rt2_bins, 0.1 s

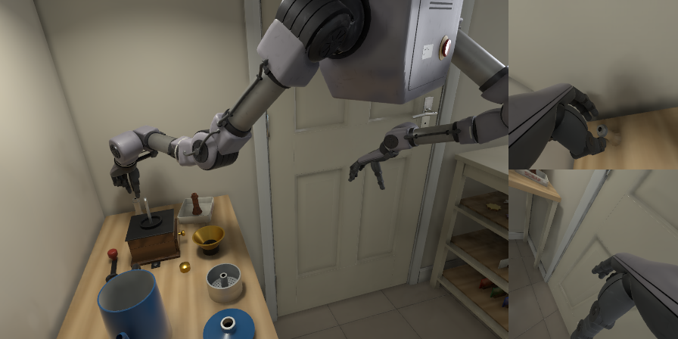R 147 -263 850, 0 0 -100, 100 0 0, 96, tips 15 -12 123, 26 105 124, 5 106 125, -16 106 122, -40 102 103. L 667 380 904, 0 0 -100, -100 9 0, 39, tips 15 -20 124, 23 -74 125, 5 -74 125, -11 -40 66, -27 -38 59. Base. Camera -295 679 1360, 68 -61 -41, -69 -72 -7

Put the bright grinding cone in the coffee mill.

0 128 128 128 128 128 128 0 128 128 128 128 128 128 128 128 128 128 128 128 128 128 128 129 128 124 128 128 128 152 128 128 128 128 128 128 128 128 128 128 128 128 128 128 128 128 128 128
